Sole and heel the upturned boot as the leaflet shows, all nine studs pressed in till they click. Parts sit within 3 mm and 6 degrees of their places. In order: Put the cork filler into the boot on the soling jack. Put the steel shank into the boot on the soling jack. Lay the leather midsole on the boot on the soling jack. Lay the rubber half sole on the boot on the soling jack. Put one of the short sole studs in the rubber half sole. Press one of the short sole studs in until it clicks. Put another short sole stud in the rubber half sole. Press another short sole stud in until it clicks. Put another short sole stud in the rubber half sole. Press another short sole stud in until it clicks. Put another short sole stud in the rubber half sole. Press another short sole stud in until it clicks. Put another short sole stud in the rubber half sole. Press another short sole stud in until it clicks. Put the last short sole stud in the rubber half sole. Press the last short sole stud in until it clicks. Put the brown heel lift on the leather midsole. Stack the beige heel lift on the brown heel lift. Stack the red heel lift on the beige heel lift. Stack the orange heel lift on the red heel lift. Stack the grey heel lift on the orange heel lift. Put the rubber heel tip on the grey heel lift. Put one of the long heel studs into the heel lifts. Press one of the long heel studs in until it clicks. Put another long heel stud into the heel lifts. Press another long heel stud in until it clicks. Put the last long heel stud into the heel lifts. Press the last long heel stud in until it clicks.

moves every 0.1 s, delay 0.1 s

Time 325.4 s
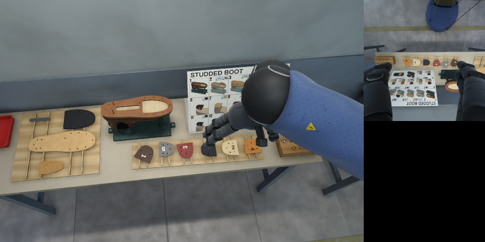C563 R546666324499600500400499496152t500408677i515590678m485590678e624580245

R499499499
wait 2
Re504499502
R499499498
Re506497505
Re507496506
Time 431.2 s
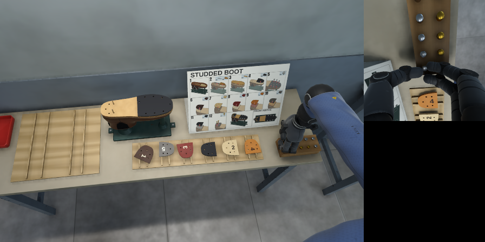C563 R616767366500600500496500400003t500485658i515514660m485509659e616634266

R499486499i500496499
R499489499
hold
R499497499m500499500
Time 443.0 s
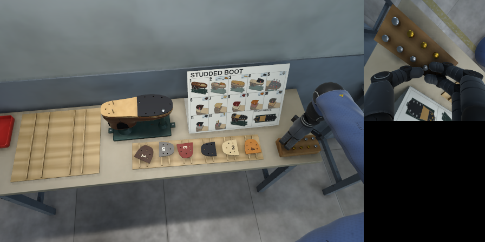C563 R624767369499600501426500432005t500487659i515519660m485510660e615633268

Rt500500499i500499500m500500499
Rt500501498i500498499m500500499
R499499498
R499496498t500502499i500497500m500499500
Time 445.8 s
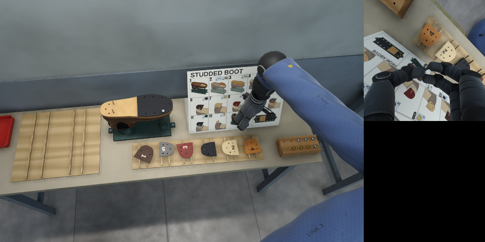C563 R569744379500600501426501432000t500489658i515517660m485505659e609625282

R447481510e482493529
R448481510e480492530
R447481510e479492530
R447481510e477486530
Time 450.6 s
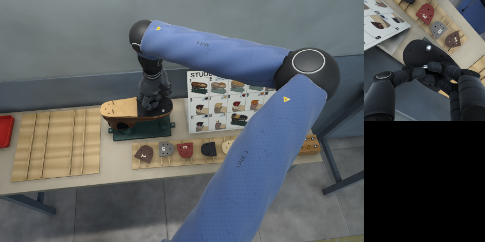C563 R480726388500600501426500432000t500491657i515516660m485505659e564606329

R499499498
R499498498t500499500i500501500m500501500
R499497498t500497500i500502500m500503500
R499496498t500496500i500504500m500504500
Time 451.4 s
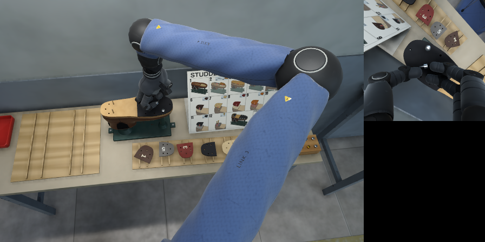C563 R480724388500600501427500432013t500483658i515520660m485515659e565604328

R499493498500489500500
R499495498500486500500
R499496498500486500500
R499497498500486500500
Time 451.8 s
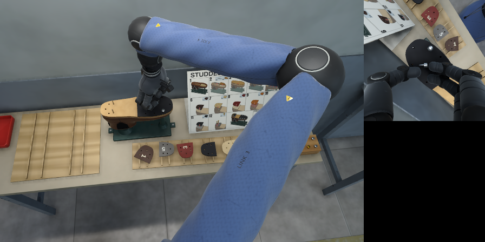C563 R480722388500600500439500421015t500481659i515518660m485517660e565603328

R499497498500485500500
R498497498500483500500e497496501
R498497497500482500500
R498498497501481499500
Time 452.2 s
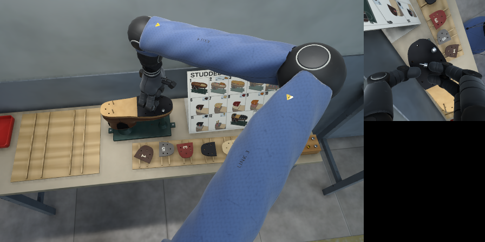C563 R479721388499600500459500409015t500481659i515518660m485518660e564601328

R500499497501481499500
R499498498500482500500
R499497498500482500500
R499497498500481500500e498496500
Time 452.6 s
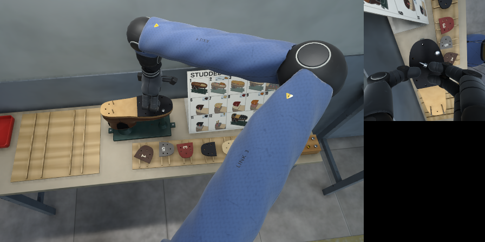C563 R479721387500600500485500401015t500481659i515518660m485518660e564600327

R499498497500481500500
R498498497500481500500
R498498497500482500500
R499498498500482500500
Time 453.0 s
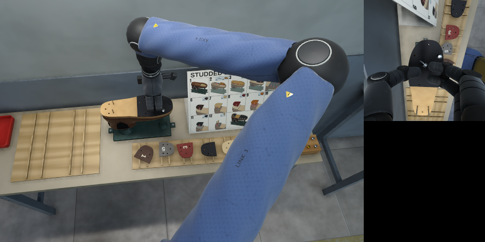C563 R479721386500600500514500401015t500481659i515518660m485518660e563598327

R499498498500481500500
R499498497500481500500e498495500
R498498497500483500500
R498498498501487500500
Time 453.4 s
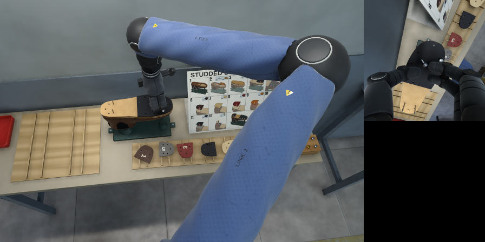C563 R479720386500600500542500409015t500481659i515518660m485518660e563595327

R499498498501491500500
R499498498500494500500
hold
hold
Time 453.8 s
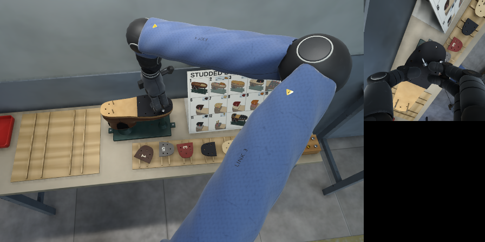C563 R479720385499600500551500414015t500481659i515518660m485518660e563595327

hold
R499502499499500498500
R500506499499501496500
R499510499498501496500
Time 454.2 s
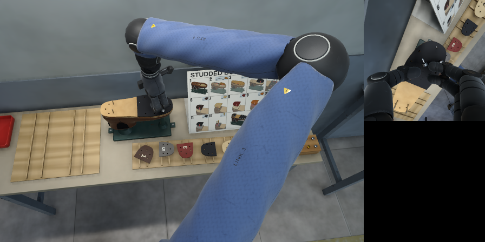C563 R479721385501600499551499414015t500481659i515518660m485518660e562595327

R500510498498501496500
R500509498
R499506499
hold
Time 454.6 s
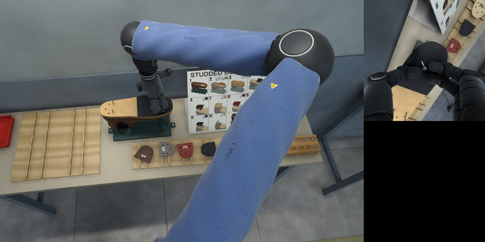C563 R479726385505600497550495413015t500481659i515518660m485518660e557597331

hold
R499499498
hold
hold
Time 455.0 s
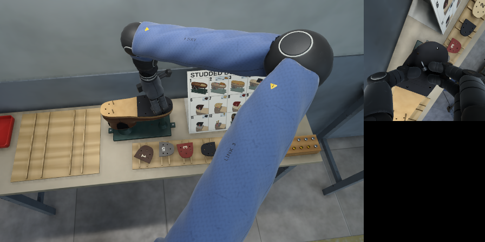C563 R479727385505600497550495413015t500481659i515518660m485518660e557597331

hold
Rt500506500i500496500m500495500
hold
Ri500496500m500495500
Rt500504500i500495500m500495500
Rt500503500m500495500
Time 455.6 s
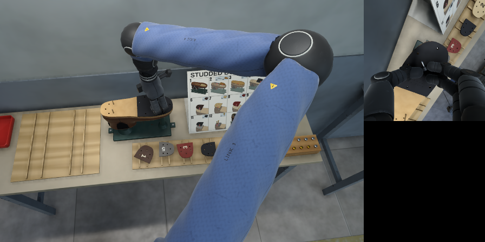C563 R479727385505600497550495413005t500486659i515515660m485513660e557597331

Rt500498500i500501500m500495500
Rt500500499i500499499m500500499
Rt500502498i500498499m500500499
R499498499t500504498i500496499m500500499
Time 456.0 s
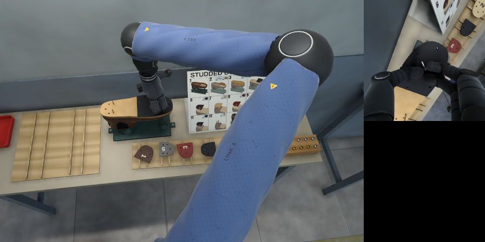C563 R479726385505600497550495413003t500486659i515514660m485508660e557597331

R499496499
R499493499
R499491499
R499491499m500499500
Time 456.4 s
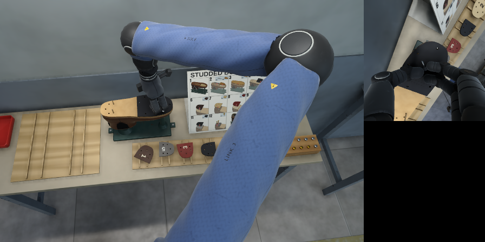C563 R479725385505600497550495413002t500487658i515514660m485509659e557596331

R499491499i500496498
R499493499
hold
hold
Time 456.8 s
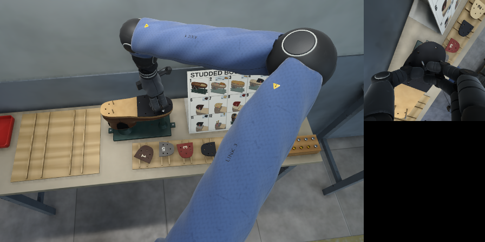C563 R479723385505600497550495413001t500487658i515513660m485508659e558595330

hold
R495497497500501501500
R489495495500503502500
R480493491500505504500e500501500
R470490488500507506500e501502500
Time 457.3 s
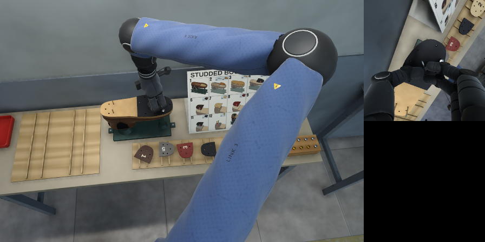C563 R477722385504600497548495413001t500487658i515513660m485508659e558595330

R461487485500509508500e502504500
R456486483500510510500e503507500
R452487481499511511500e503510501
R451489481498512511500e504513502
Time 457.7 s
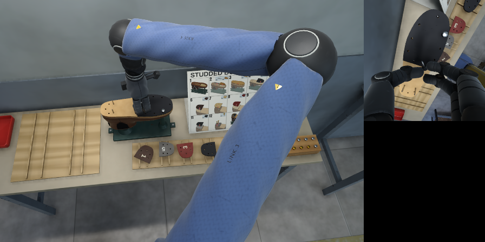C563 R462718379493600497537500407001t500487658i515513660m485508659e558595330

R451493481497512512500e503516503
R452497481497512512500e502519504
R452502481497512512500e502523505
R453506482496511512500e501526506
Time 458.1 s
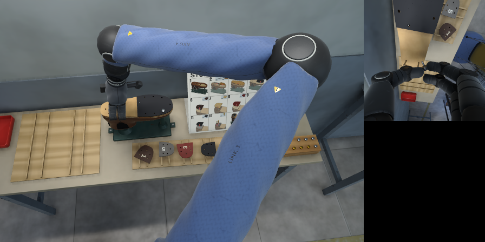C563 R442715371477597497520501402001t500487658i515513660m485508659e557600332

R455512482495511512500e499531507
R456517483495511512500e500534507
R457522483495511512500e499538507
R458526483494511512500e498541507
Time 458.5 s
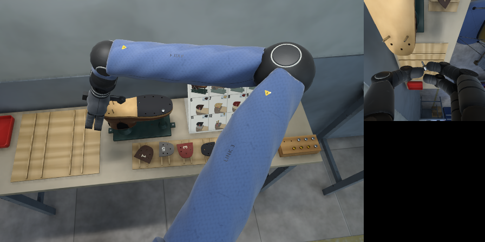C563 R420721363460592495502496400001t500487658i515513660m485508659e555614337

R460530484494511512500e497543506
R462533484494510512500e498547504
R463535484493509511500
R463535485493509511500
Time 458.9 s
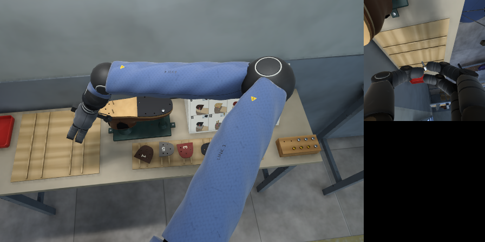C563 R405732357448585494490487401001t500487658i515513660m485508659e552627339

R462535486493509511500
R464536485492509511500
R468532487493508510500e492544499
R474526489494506508500e494536498
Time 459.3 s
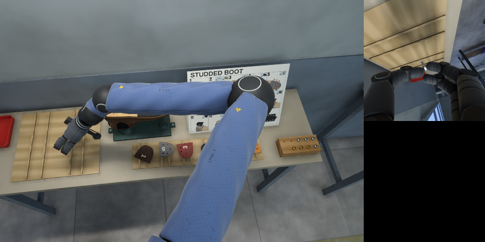C563 R387748350434575491480472406001t500487658i515513660m485508659e546651341

R483519493497504505500
R491514495498503503500
R496510497
R498510498
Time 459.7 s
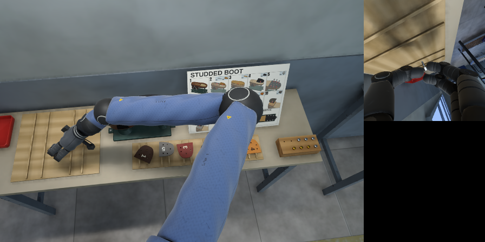C563 R381755348429570491477466409001t500487658i515513660m485508659e545658341

R499515500
R500522500
R500525499
R500524498501500500500e497513498
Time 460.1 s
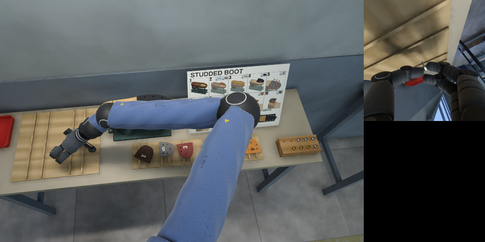C563 R381762348429570491477465409001t500487658i515513660m485508659e544663340

R500518499
R499511499
R499504499
hold
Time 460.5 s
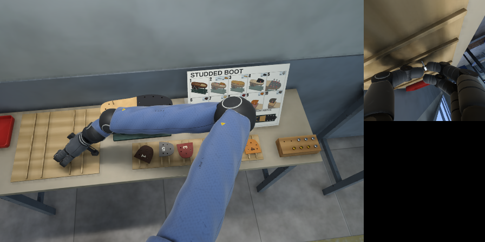C563 R381770348429570492477466409001t500487658i515513660m485508659e542668339

Rt500502499i500495497
R499499499
hold
hold
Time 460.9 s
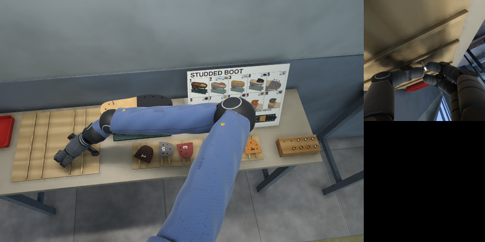C563 R381770348429570492477466409001t500487659i515513660m485508659e542668339

hold
R500500499
hold
R499499499
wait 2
R500502498
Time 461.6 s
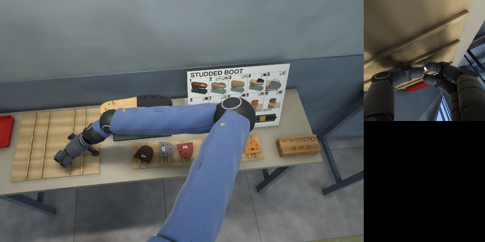C563 R381771348429570492477466409001t500487659i515513660m485508659e542668339

R500504498
R501505498
R502507498
R503507498
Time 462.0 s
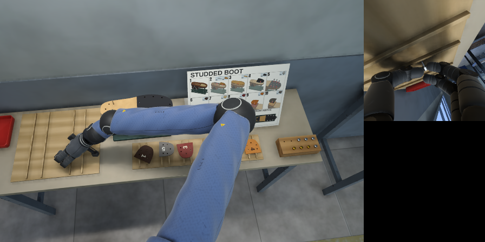C563 R381771348429570492477467408001t500488658i515513660m485508659e542668339

R504506498
Rt500502499i500496499
R504505498
hold
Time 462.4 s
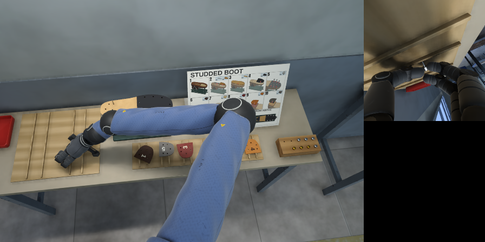C563 R381771348429570493478468408000t500488658i515514660m485508659e543668339

R503504498
R503504498
R503503499
R504503499
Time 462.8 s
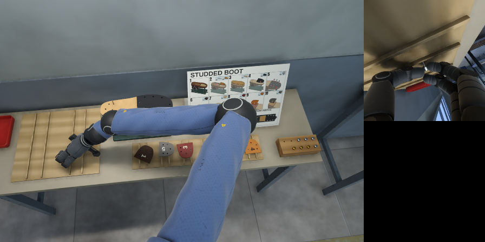C563 R382771348429570493478468408000t500489658i515514660m485508659e543668339

hold
R503502498
R503502498
R503502499
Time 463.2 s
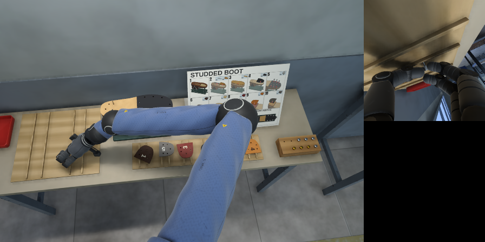C563 R383771348429570492477467408000t500489658i515514661m485508659e544668338

hold
R502501499
hold
R499498498
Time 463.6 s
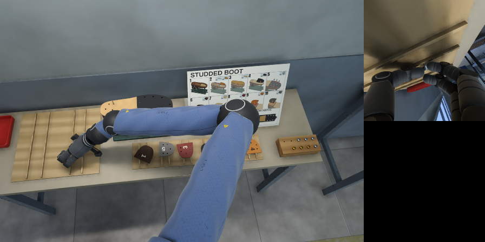C563 R384772348429570492477467409000t500488658i515514661m485508659e545668338

R498495498
R498489499
R498483499e502489502
R498478499
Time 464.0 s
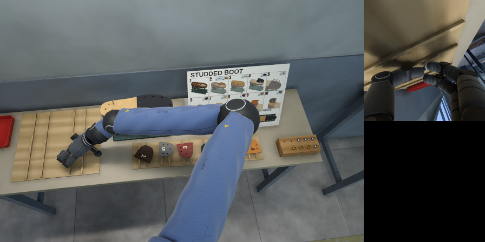C563 R384770348429570492477466409001t500488659i515514661m485508659e545668338

R499476499
R500480499
R499485499
hold
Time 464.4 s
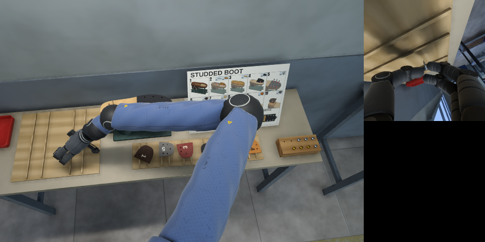C563 R384761348429570492477466409001t500488659i515514661m485508659e546662339

R499497499
hold
hold
R504496498
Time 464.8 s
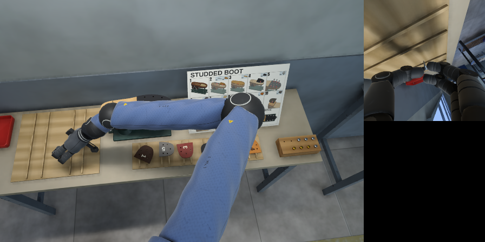C563 R383759348429570492477466409001t500488659i515514661m485508659e547661339

R509493497
R518486496501501501500
R525480494e530488486
R534473492501502502500e539482480
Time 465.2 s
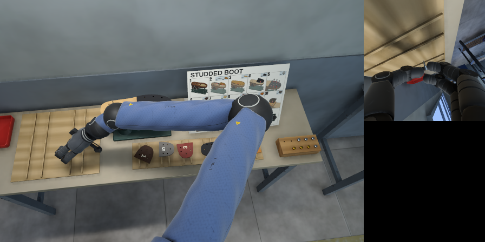C563 R389756347428569493476467409001t500488659i515514661m485508659e551660337

R539469491501502502500
R543468492502502502500
R543469493502502502500
R543469496e545481465
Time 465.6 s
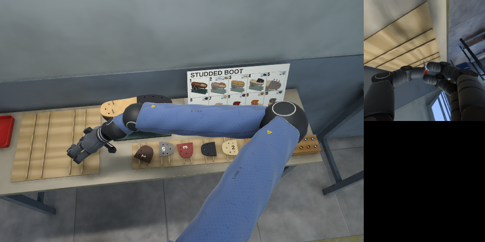C563 R409741344426567498474469409001t500488659i515514661m485508659e574650323

R543470500501501502500e542478464
R544471505501502502500
R544473509501502502500
R545475515501502502500
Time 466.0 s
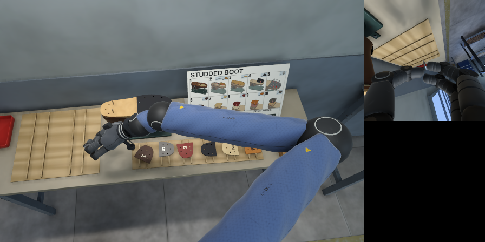C563 R425731345424565501472469409001t500488659i515514661m485508659e588644311

R545477519502502502500
R542481523502502502500e524489468
R541483529502502502500
R539485532501502502500
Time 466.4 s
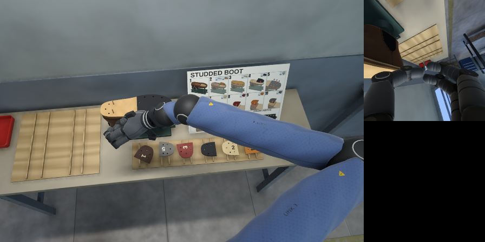C563 R444722355422563505470471409001t500488659i515514661m485508659e600639296

R538487533501502502500
R537487533
R535489531502502501500
R529495526502502502500e506497491
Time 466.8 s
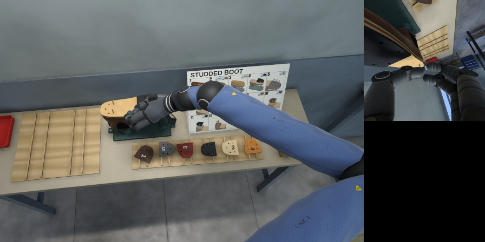C563 R461717369421560508469471409001t500488659i515514661m485508659e606637287

R522502519
R512507511
R504509504
R500506500
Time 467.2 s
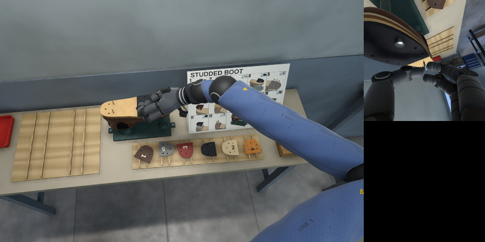C563 R469719377420559510468472409001t500488659i515514661m485508659e607636285

hold
hold
hold
R498501498
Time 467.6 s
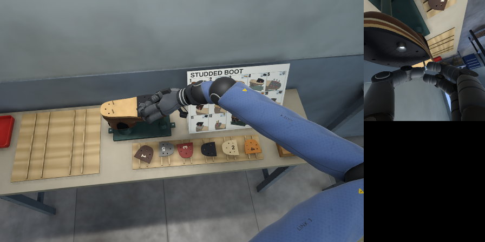C563 R469720377420559510468472409001t500488659i515514661m485508659e607637285

R497504497
R497505497
R498505497
R499504498
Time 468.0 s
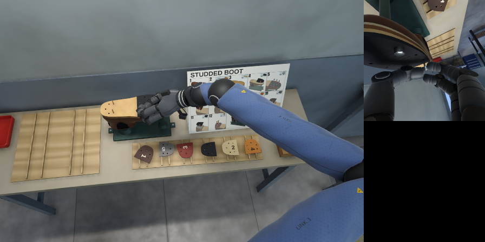C563 R468722376420559510468472409001t500488659i515514661m485508659e607638286

R499503499
hold
hold
Ri500495497
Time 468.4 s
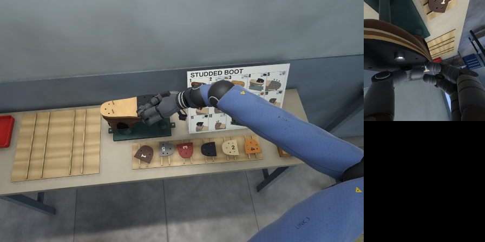C563 R468723376420559510468472409001t500488659i515514661m485508659e607638286

hold
hold
R500499499
R500500499
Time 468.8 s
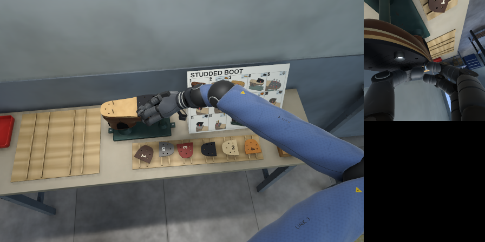C563 R468723376420559510468472409001t500487659i515514661m485508659e607638286

R501500499
R501500498
hold
hold
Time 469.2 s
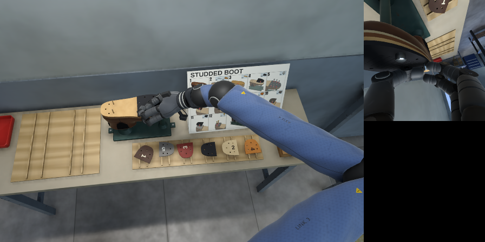C563 R469724376420559510468472409001t500487659i515514661m485508659e607638286

R500500499t500502499i500496498
Rt500501500i500499500
Rt500499500i500501500m500501500
Rt500497500i500502500m500503500
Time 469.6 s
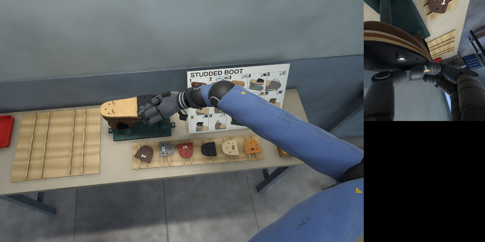C563 R469724376420559510468472409001t500487659i515514661m485508659e607638286

Rt500496500i500504500m500504500
Rt500495500i500505500m500505500
Rt500496500i500506500m500507501
Ri500504500
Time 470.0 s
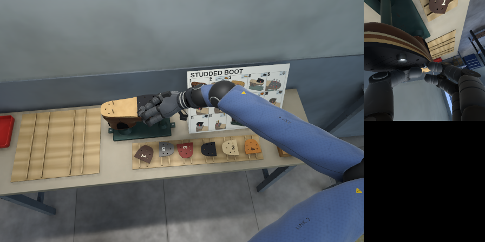C563 R469724376420559510468472409009t500483659i515518660m485512659e607638286

Rt500498500i500499500
Rt500498500m500502500
Rt500498500
Rt500497501
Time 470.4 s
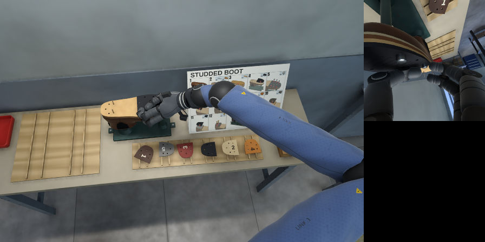C563 R469724376420559510468472409013t500482658i515518660m485517660e607638286

R499498499
hold
R499497499
R499496499
R499495499
Rt500501500
